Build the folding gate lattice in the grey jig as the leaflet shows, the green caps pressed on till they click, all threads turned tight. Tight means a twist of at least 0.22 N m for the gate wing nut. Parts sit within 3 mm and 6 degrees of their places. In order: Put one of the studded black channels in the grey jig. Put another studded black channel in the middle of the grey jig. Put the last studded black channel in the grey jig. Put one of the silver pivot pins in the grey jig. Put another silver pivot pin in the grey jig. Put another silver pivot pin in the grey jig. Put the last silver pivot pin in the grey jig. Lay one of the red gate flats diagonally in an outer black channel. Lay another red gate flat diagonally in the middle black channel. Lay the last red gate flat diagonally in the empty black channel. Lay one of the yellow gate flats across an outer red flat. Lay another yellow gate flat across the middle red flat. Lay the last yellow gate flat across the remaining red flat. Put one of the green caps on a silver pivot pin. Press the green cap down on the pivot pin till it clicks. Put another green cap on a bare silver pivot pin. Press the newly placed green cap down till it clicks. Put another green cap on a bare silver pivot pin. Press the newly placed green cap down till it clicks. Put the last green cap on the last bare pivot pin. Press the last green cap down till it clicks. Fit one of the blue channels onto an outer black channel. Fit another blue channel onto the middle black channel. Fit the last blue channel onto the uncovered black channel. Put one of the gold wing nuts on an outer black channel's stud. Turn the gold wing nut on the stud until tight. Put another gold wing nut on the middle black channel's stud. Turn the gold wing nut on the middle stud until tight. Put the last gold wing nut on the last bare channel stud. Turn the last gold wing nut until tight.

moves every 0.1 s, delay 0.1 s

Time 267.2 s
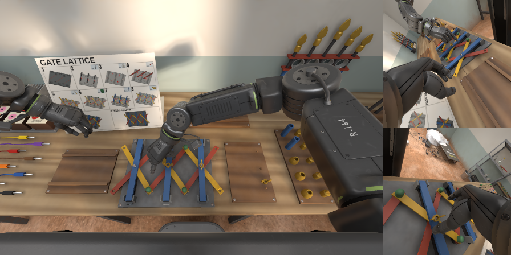C554 R478631305500600500421500439050t513496605i513583606m505536562r492534554l482533549e563559314 L412612324500600500400500500020t513477604i520444605m506444605r492466556l482467550e375550256 E500555

R495512499500510501500
R495512498500509500500
R497509494500507500500t499500500m500501501e493496501
R500505489e495494501
R501502486e496493501
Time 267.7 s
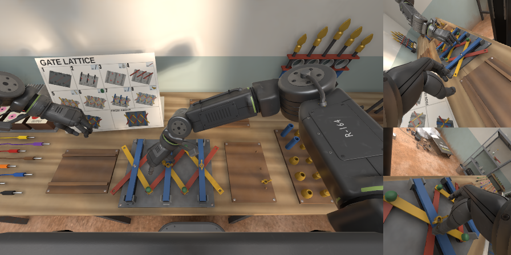C554 R476636304500600500414500449051t513496605i513583606m505536562r492534555l482533550e562560313 L412612324500600500400500500020t513477604i520444605m506444605r492466556l482467550e375550256 E500555

R500500484e495494501
R498500484e495500500
R495500485t503502501e495503500
R492500487e492505500
R489500490t504504501e490507500
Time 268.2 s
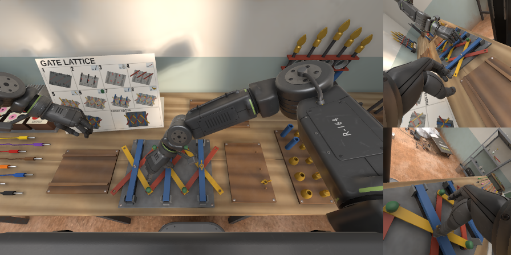C554 R475637299500600500414500450055t510493604i513583606m505537563r492534555l482533550e560558314 L412613323500600500400500500020t513477604i520444605m506444605r492466556l482467550e375550256 E500555

R487499494t504505501e490507500
R486499498t503506501e490509499
R486499502
R488499506t500505501
R490500509t498505501
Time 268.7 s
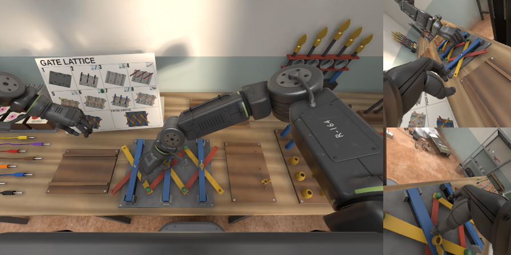C554 R471636297500600500414500450052t516495604i513583606m505537563r492534555l482533550e556560314 L412612324500600500400500500020t513477604i520444605m506444605r492466556l482467550e375550256 E500555

R493500511t497504500
R497500513t495503500
R501500513t494502500
R505500513t493500500
R509500512t492499500
